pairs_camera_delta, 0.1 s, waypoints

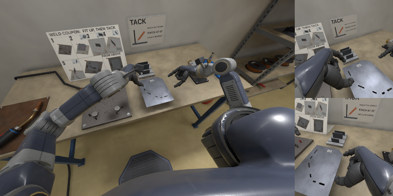R 154 -97 576, -55 59 59, -25 -79 56, 39, tips 19 13 124, 22 100 126, 6 34 76, -9 33 67, -20 34 60. L -41 -99 511, 45 24 86, 21 91 -36, 30, tips 19 -13 124, 21 -81 125, 5 -34 76, -9 -33 67, -20 -34 61. Base. Camera 510, 0 -58 -81

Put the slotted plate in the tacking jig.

R: position x=+1 y=+0 z=+0 grip=-1 thumb thumb_x=+0 thumb_y=-1 thumb_z=+0 index index_x=+0 index_y=+0 index_z=+0 middle middle_x=+0 middle_y=+0 middle_z=+0 ring ring_x=+0 ring_y=-1 ring_z=+1 little little_x=+1 little_y=+0 little_z=+0 | L: position x=-5 y=+14 z=+11 rotation rx=-3.7 ry=+1.1 rz=-2.5 grip=-1 thumb thumb_x=+0 thumb_y=+0 thumb_z=+0 middle middle_x=+0 middle_y=+0 middle_z=+1 ring ring_x=+1 ring_y=+0 ring_z=+0 little little_x=+0 little_y=+0 little_z=+0 | base forward=+0 left=+0 turn_left=+0.0
